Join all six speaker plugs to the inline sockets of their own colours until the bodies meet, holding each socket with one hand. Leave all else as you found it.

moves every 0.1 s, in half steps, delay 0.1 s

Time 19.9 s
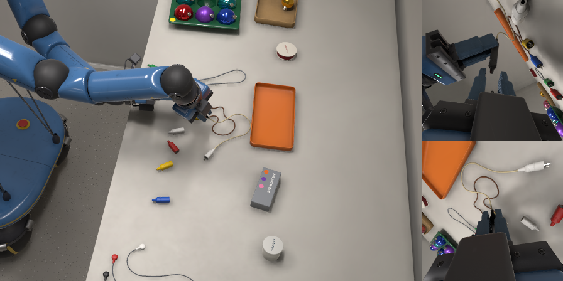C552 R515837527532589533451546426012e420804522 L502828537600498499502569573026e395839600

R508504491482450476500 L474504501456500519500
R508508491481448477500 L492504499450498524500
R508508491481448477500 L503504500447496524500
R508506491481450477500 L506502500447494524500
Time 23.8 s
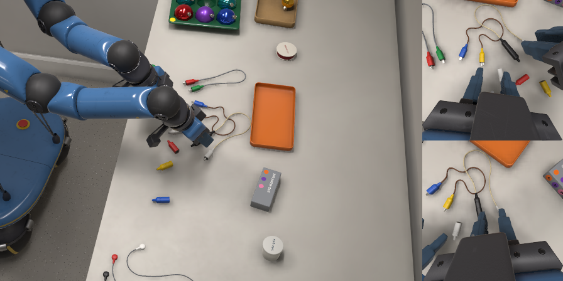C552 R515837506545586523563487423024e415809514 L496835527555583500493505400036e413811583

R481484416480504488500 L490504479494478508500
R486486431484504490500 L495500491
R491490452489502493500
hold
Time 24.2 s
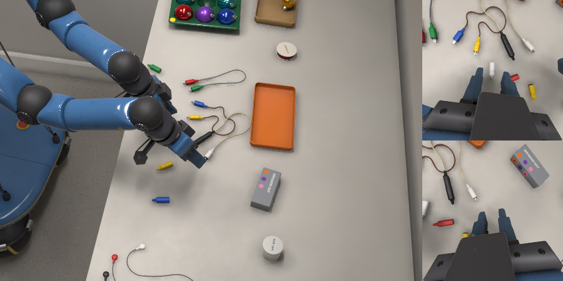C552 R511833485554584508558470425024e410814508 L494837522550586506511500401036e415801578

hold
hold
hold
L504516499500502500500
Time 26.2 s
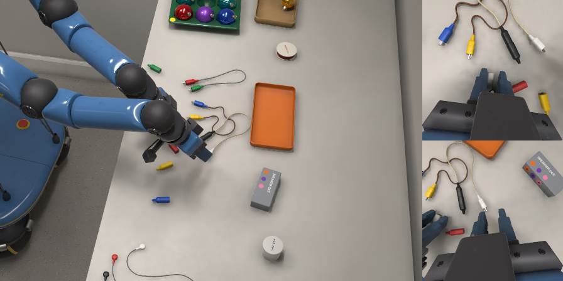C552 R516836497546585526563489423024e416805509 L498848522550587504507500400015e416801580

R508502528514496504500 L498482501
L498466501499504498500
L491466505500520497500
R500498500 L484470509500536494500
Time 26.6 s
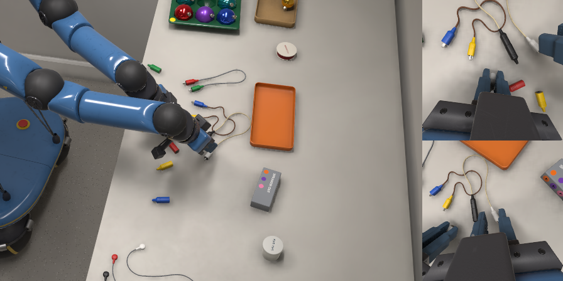C552 R518837504542583537566500425024e419798509 L498844522550586503506500400013e416802580

L480480514499544490500
L477490517501550486500
L476498515501554483500
L475500514503554479500
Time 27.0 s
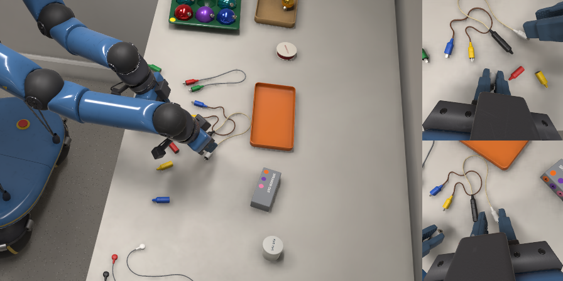C552 R518837504542583537566500425024e419798509 L494840525555582486474501404013e411819588

L478498514503546479500
L481498511503536482500
L490498506502524487500
L496500501
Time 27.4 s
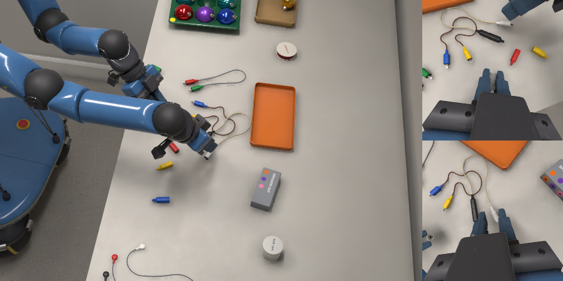C552 R518836504542583537566500425024e419798509 L489839528558574467442509419013e405832597

hold
L500500500
hold
L503510500503502516500
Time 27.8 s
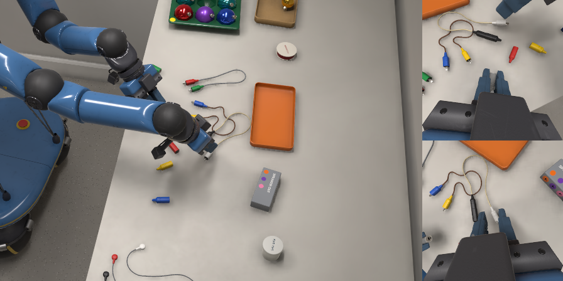C552 R518837504542583537566500425024e419798509 L489839528558573465439511422013e404833599

L507524496508506538500
L507534496508508540500
L502538499504504523500
L500530500501502507500
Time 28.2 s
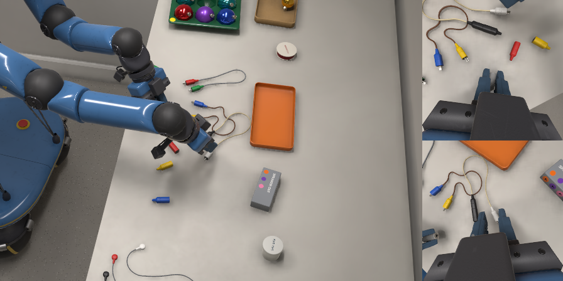C552 R518837504542583537566500425024e419798509 L490845527539586467435501424013e412825596

hold
L498500501500500500500
hold
L500500500500500500510
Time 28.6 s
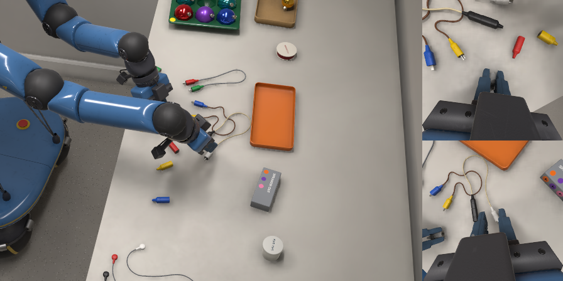C552 R518836504542583537566500425024e419798509 L490848527538587467434500425013e412826596

L500500500500500500509
hold
hold
hold
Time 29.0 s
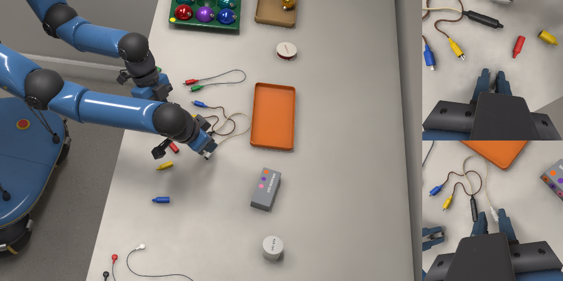C552 R518837504542583537566500425024e419798509 L490848527538587467434500425023e412826596

hold
hold
L500486500
L500466500
L496464495494500505500
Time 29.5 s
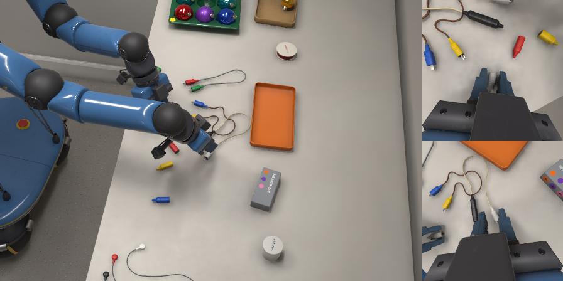C552 R518837504542583537566500425024e419798509 L490846527538587467434500425022e413825596

L491482489483500514500
L490494485476500521500
L489498483474502522500
L490502488480502517500
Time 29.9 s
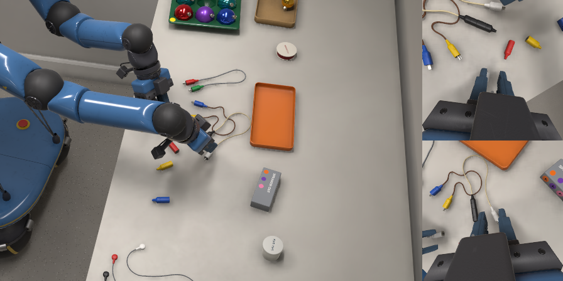C552 R518837504542583537566500425024e419798509 L488842525529586458435485425022e415824597

L495510497
L501512502500500500500
L505508506505500496500
L508506509509500492500
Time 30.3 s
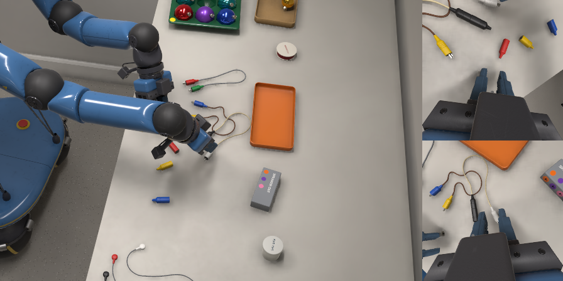C552 R518836504542583537566500425024e419798509 L487844524524584451436475427022e416824599

L509508511514500488500
L510510512517500486500
L510510512517500489500
L509510511517500489500
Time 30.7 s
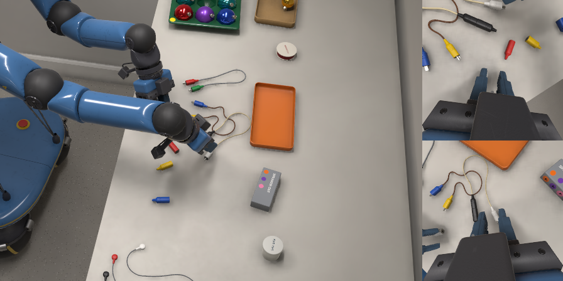C552 R518836504542583537566500425024e419798509 L489844526530585458434486426022e415824598

L509510511515500487500
L506504508511500491500
L505492506
L495478515
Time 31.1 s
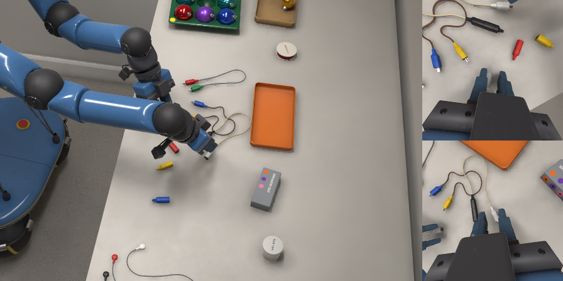C552 R518837504542583537566500425024e419798509 L491845528537586466434499425022e414824596

L478468529
L478474527
L489488512
hold
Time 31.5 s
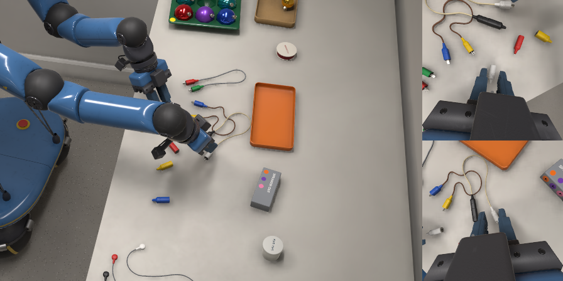C552 R518836504542583537566500425024e419798509 L488839533538586467434500425022e413827598

hold
R500502500500500500515 L500502500500500500510
R504514505500502500500 L500512497
R509530508 L503524495
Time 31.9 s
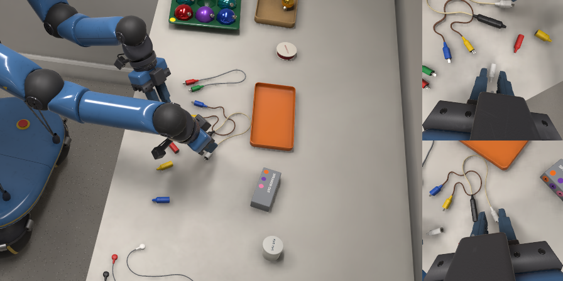C552 R518837504542583537566500425024e419798509 L488840533538587467434500425022e413827598

R512540511500502500500 L505530493
R512540511 L506530492
R508534509 L505524493
R505520503 L503516497
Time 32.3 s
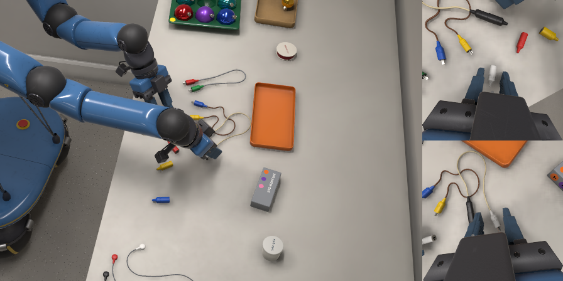C552 R521846507542583537565500424039e420796510 L489847531537587467434500425032e412828598

R501508502 L502508499
R500502500
hold
hold
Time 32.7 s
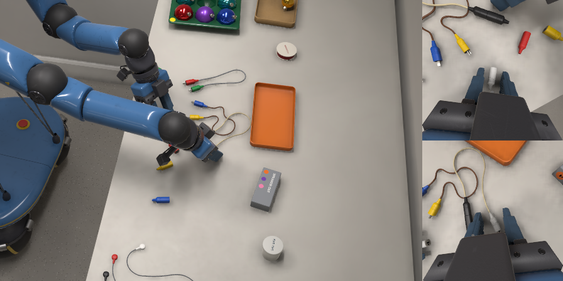C552 R521848507543583536565500424039e420795510 L490848531538586467434500425032e412828599

R500498500500500500461 L500498500500500500468
hold
hold
L498500501
hold
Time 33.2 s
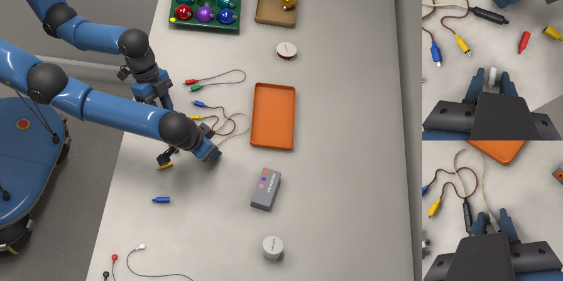C552 R521848507543583536565500424021e420795510 L490848531538587467434500425027e412828598

hold
hold
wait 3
R500498500 L500496500
R500482500 L500482500
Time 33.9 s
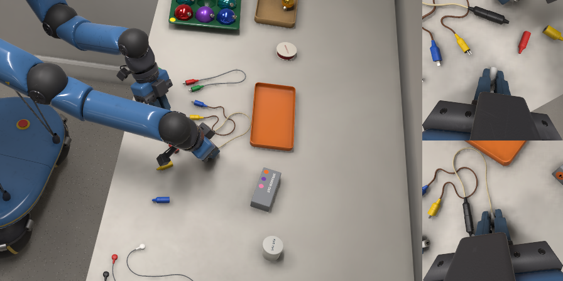C552 R521848507543583536565500424012e420795510 L490848531538586467434500425013e412828599

R498466501503504500500 L502466499496496501500
R498458507515516503500 L505458493480486504500
R499458511529526507500 L509462489465476509500
R500468513537532510500 L514476488457472511500
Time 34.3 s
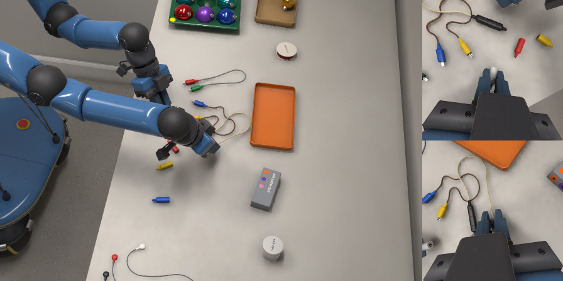C552 R521842507544581538560505420012e420797510 L490842530538585463438494422013e413827598

R500480513540534510500 L515486487454470513500
R500486513543532511500 L515490487450472516500
R500484513544532512500 L512490487452474517500
R500484513544530515500 L514490488452474520500
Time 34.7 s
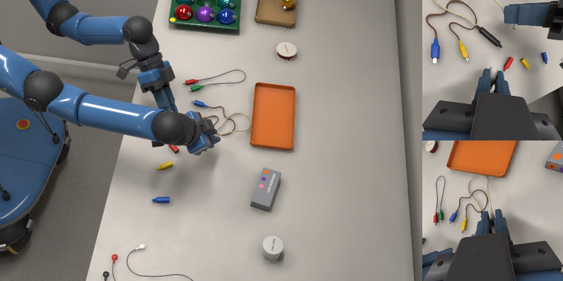C552 R521836510549572550538534414012e418800508 L493838527540572444459460418013e412830603

R499484511544528515500 L512490487452476520500
R499484511544528515500 L514488488450480522500
R499484514544526518500 L512488490451482523500
R499484514545524519500 L512488490451482526500
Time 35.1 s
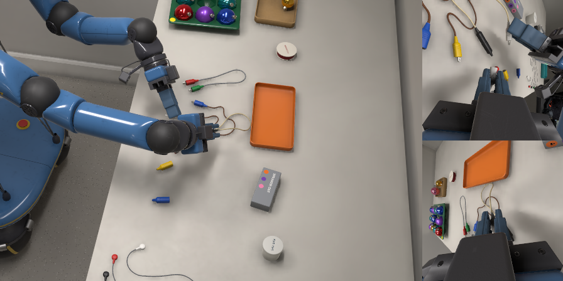C552 R521833513554559560513565425012e416804507 L496836524541555427482427434013e411834608

R499484511545522519500 L512490490452484527500
R498484510547520521500 L512488490452488527500
R499484511548518522500 L513486491451490529500
R499484511546516524500 L513488491452492530500
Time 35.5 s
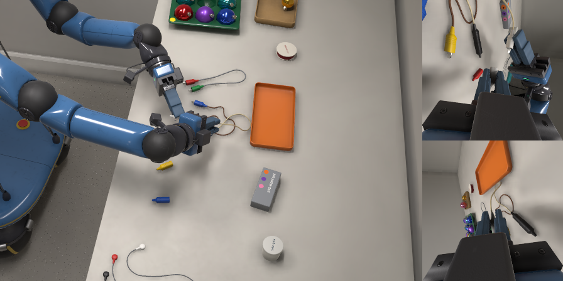C552 R521830515557544569489587453012e414806506 L499833522541534416507407465013e410837612

R498484513545514522500 L512488492454494529500
R498486510540512519500 L509488495460496524500
R500488506529508515500 L506492495470498520500
R500494503515504508500 L503496497483500511500
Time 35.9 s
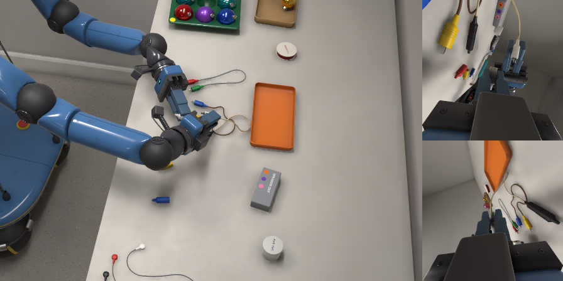C552 R521826518559530575470594486012e413807505 L502831520540513409529404499013e411837613

R498498501
hold
hold
R490522498500502500500
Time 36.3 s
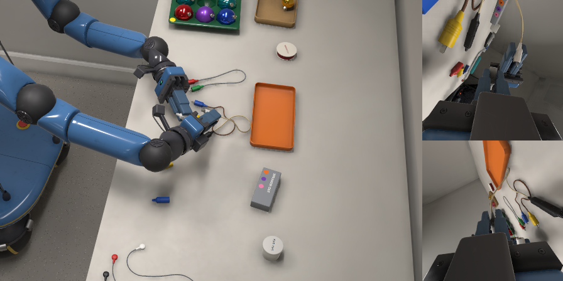C552 R521826518559527576466594493012e413808505 L503830520540508409534406506013e411837613

R483544496500504503500
R479546497500504503500
R479532497500504503500
R483518499
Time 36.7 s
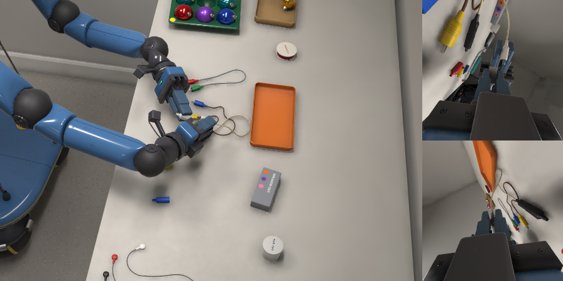C552 R517834517561528574464593494012e408817506 L503830520540508409534406506013e411837613

R490502501
hold
R496498501
R493498501
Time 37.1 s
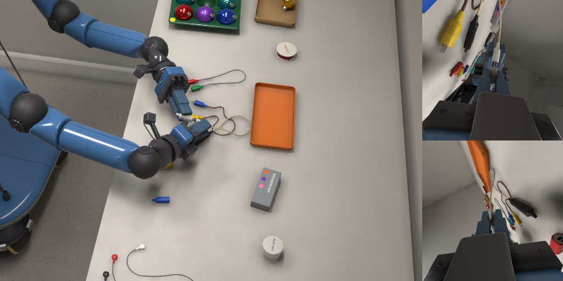C552 R516835517561528574464593494012e407818507 L503830520540508409534406506013e411837613

R493498501
R491496502
R491496502
hold
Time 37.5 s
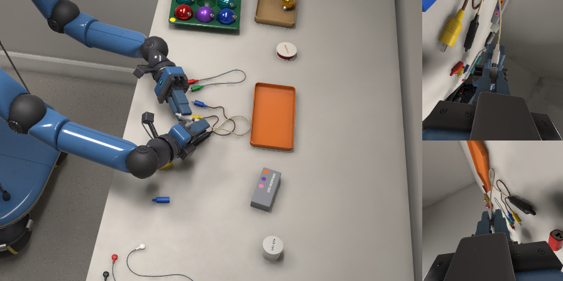C552 R514835517562528573464593494012e405821507 L502830520539508408534406506013e411837613

R496498501
hold
hold
R491496502
R487494503
